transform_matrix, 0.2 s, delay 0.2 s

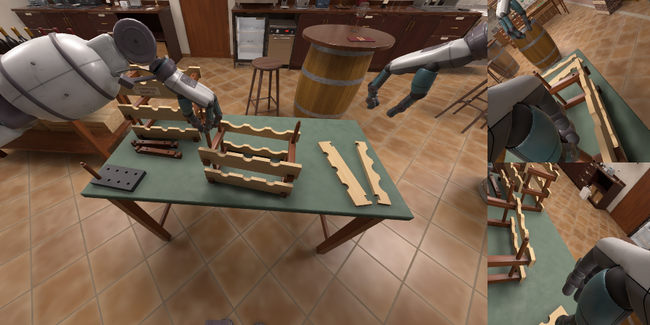R 667 -355 335, 0 0 -100, 77 64 0, 31, tips 21 32 153, 29 83 154, 5 84 155. L 629 167 255, 3 -3 -100, -2 100 -3, 0, tips 22 -45 152, 30 -61 154, 5 -71 155. Base. Head 5 50. Camera 211 6 592, 64 5 -77, 8 -100 0
right matrix: -0.642 0.767 0.002 0.667 0.767 0.642 0.002 -0.355 0.000 0.002 -1.000 0.335; gripper: 0.031; thumb: 0.021 0.032 0.153; index: 0.029 0.083 0.154; middle: 0.005 0.084 0.155
left matrix: -0.999 -0.024 0.029 0.629 -0.025 0.999 -0.026 0.167 -0.028 -0.027 -0.999 0.255; gripper: 0.000; thumb: 0.022 -0.045 0.152; index: 0.030 -0.061 0.154; middle: 0.005 -0.071 0.155
base: 0.000 0.000 0.000
head: 0.084 0.874

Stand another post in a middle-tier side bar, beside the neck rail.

right matrix: -0.642 0.767 0.001 0.667 0.767 0.642 0.002 -0.355 0.000 0.002 -1.000 0.335; thumb: 0.022 0.032 0.153
left matrix: -0.999 -0.024 0.029 0.631 -0.025 0.999 -0.027 0.166 -0.029 -0.027 -0.999 0.246; thumb: 0.021 -0.057 0.148; index: 0.029 -0.059 0.153; middle: 0.007 -0.060 0.150
head: 0.082 0.873
